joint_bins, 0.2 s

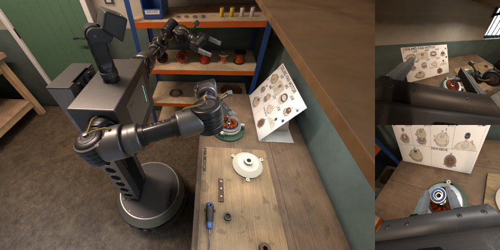R joints 99 -12 -102 89 -60 -37 -21, 563 177 952, 65 36 -67, 48 -88 0, 39. L joints -5 78 53 140 -59 -3 -71, 454 394 1206, 89 -40 -22, -43 -89 -13, 110. Torso joints 684. Base. Camera 421 -573 1628, -10 68 -73, 99 10 -4

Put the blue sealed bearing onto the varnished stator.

125 127 126 126 131 126 126 68 128 128 128 128 128 128 128 255 128 128 128 128
